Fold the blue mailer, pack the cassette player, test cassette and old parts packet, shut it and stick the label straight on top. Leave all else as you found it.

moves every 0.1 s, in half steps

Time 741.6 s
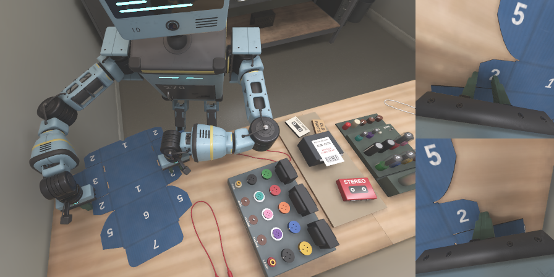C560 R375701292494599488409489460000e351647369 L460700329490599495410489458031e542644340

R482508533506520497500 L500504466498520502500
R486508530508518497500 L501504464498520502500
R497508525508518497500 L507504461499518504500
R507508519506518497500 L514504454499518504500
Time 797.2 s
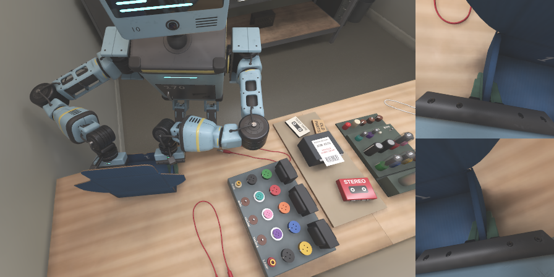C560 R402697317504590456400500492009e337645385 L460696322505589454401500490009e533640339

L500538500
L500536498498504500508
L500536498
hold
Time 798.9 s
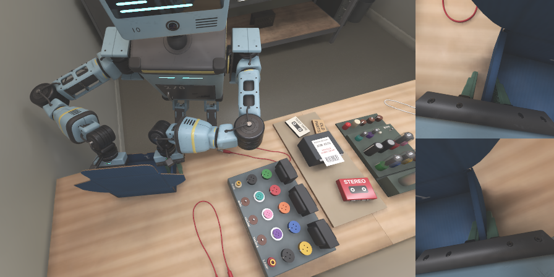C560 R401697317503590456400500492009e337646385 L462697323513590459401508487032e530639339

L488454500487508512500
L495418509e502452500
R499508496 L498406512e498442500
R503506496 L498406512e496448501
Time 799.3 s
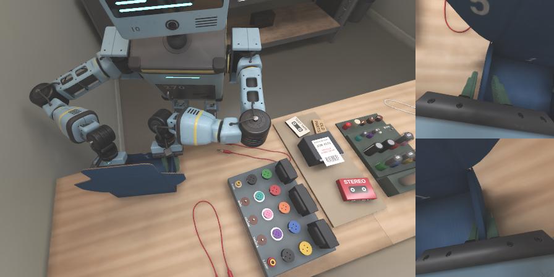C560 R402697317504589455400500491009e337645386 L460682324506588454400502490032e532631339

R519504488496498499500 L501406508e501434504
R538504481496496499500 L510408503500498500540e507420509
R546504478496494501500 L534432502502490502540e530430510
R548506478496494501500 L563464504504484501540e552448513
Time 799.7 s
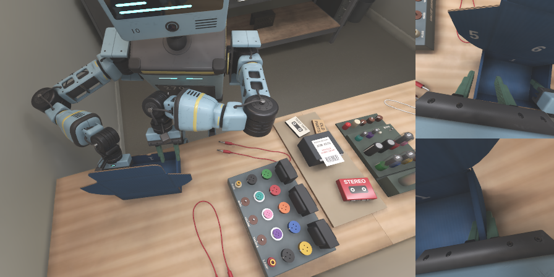C560 R408697314505589455401500488009e341647380 L463664326507589454401502487053e535617340

R547504476496496499500 L587484505504480501540e573464515
R548506478498496500500 L602500509506476501540e583486515
R547506476496494501500 L606502510506474501526e588482523
R546506478498494500500 L608502510506474501500e591480531
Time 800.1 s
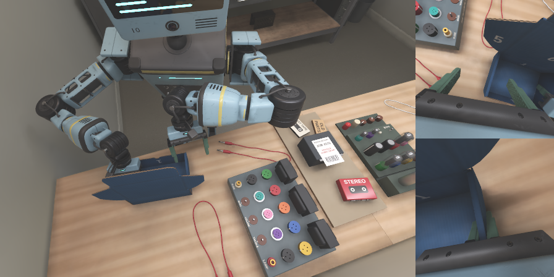C560 R417697310507589455401500484009e348648372 L481662328513590458404501473103e553610344

R546506478498494498500 L606502510506474501500e589494533
R544504478496496499500 L606502510506474501500e591506536
R526504486496498501500 L606502506506474501500
R509504493496500501523 L607502502504474501500
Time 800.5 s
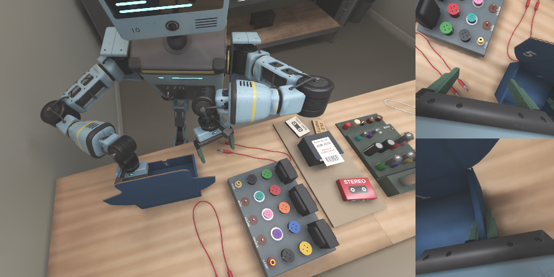C560 R427697305509589455402500480009e354649366 L508662330519592466412501452108e574611353

R500504498 L604502496504474503500
R498502498 L603502489504474503500
L604502480504474503500e570520559
R496494502 L604500478504474501500e562518558
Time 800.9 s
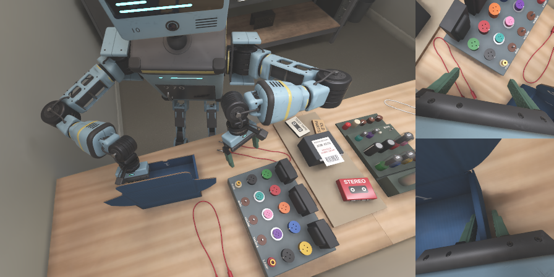C560 R427697305509589454402500480032e354649366 L531662328523594474423500436108e592616365

R495456509500500500500 L602500481504476501500e554518558
R494416515 L602502481504476503500e548516558
R490408517502498498500 L602502481502474504500
R486420516504492498500 L602500481502474504500
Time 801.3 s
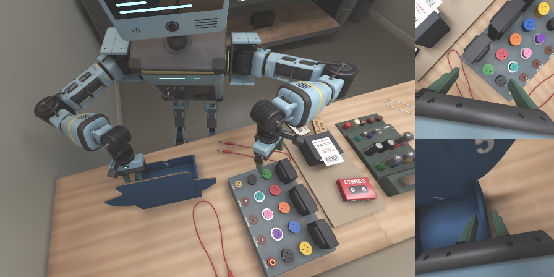C560 R426685307510589454402500480032e352642367 L552662324524595480435501424108e603620378

R469438512509484493500 L600500479502474504500
R453456510517476488500 L600500479502474504500
R445464511518472486500 L600500481502474504500
R445464511518470486500 L602500481502474504500e514506528
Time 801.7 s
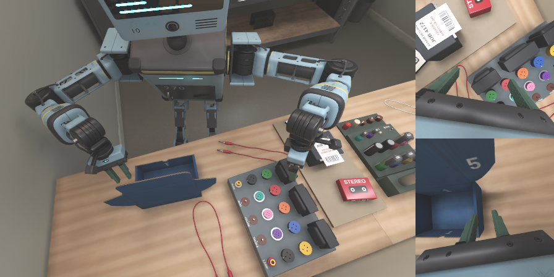C560 R417671311524591466407511464032e344638374 L577662319524596488454500411108e608624387

R445462511518470486500 L602500479502476504500e509502519
R447464511516472486500 L602500479501476504500e506502513
R467480506511482491500 L602502479501474504500
L600500479501474504500
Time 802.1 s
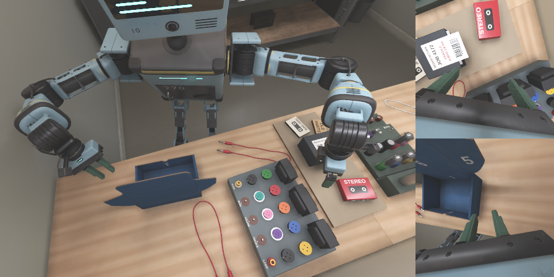C560 R406663313538591482418525449032e340636380 L600662315521598494472500404108e610624390

L600502479501474504500
L600500477499474504500
L600500477499476504500
L598502479501476504500e481490462
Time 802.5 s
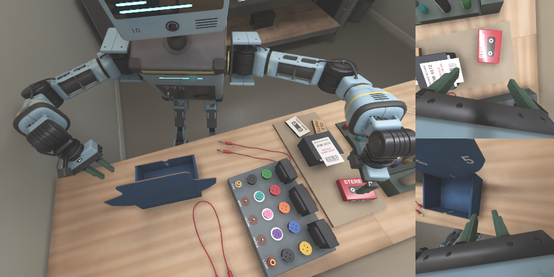C560 R406664313538591482418525449032e340636380 L622662310518598498491500400108e608624386

L584514481500478502500e479492460
L564530484500484502500e479500464
L537562489500492500500e491516481
L513580494498496500500
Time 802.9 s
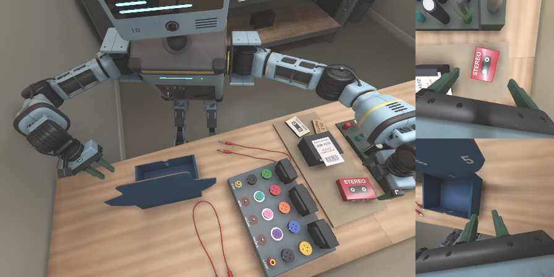C560 R406664313538591482418525449032e340636380 L637667307515599501504501400108e604625379

L504558499
L500520498
hold
hold
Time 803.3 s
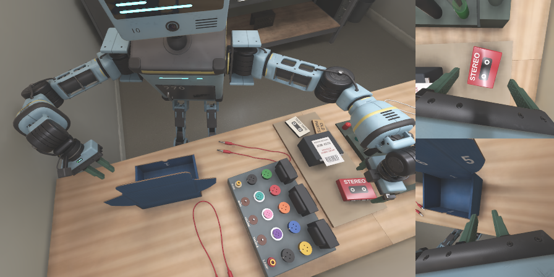C560 R406664313538591482418525449032e340636380 L637677307515599501505500400108e605628379

L500500500
hold
hold
L500498500
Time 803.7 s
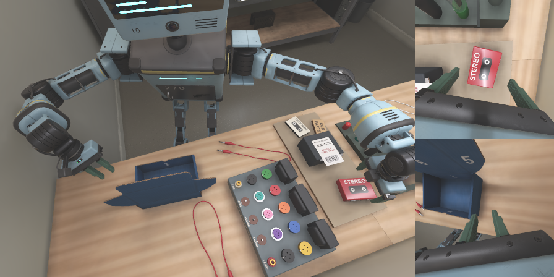C560 R406664313538591482418525449032e340636380 L637677307515599501505500400108e605628380

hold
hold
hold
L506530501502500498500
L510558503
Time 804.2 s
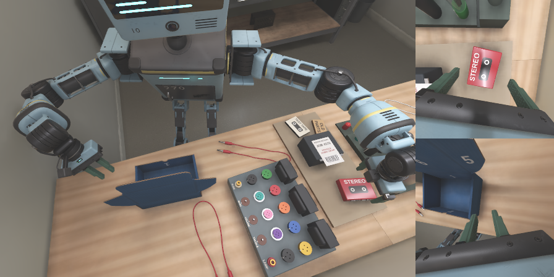C560 R406664313538591482418525449032e340636380 L638679307516599501505500400108e605628379

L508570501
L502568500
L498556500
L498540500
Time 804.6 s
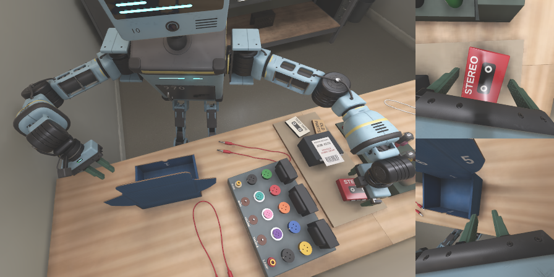C560 R406664313538591482418525449032e340636380 L639694307516599501505501400108e605634379

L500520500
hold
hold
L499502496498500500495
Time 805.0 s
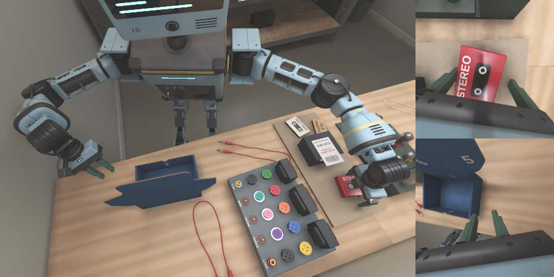C560 R406664313538591482418525449032e340636380 L639696308516599502505501400108e605635379

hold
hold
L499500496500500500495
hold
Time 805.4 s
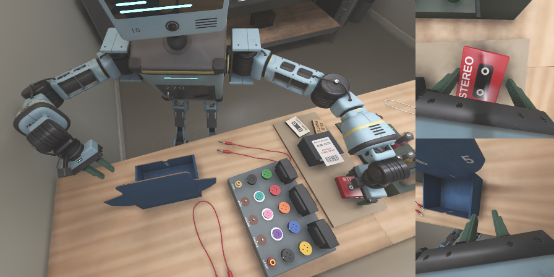C560 R406664313538591482418525449032e340636380 L639696308516599502505501400099e605635379

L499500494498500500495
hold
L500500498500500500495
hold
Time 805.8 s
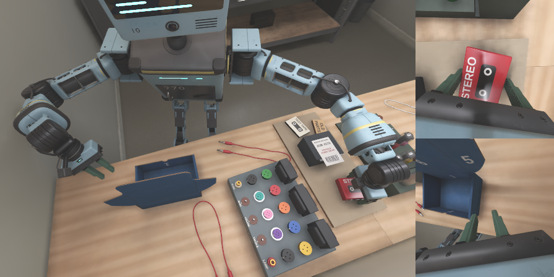C560 R406664313538591482418525449032e340636380 L639696307516599502505501400090e605635379

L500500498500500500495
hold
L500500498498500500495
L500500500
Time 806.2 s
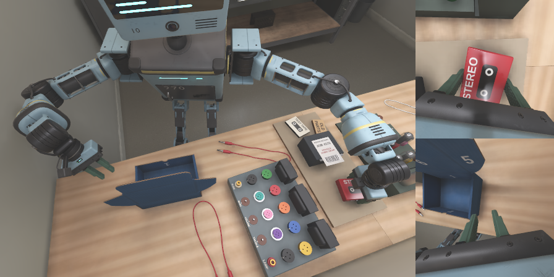C560 R406664313538591482418525449032e340636380 L639696307516599501505500400084e605635379

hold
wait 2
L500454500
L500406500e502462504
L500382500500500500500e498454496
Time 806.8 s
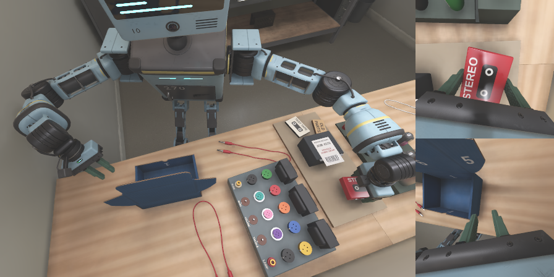C560 R406664313538591482418525449032e340636380 L639686307516599501505500400084e605631380

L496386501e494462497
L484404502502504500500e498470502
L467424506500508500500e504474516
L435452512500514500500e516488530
